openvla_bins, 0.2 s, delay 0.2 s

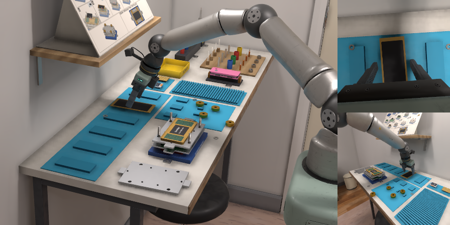R -120 -47 1951, -41 77 49, 30 -39 87, 80. Camera 839, 5 -90 -43

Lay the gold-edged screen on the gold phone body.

127 129 128 128 128 128 185
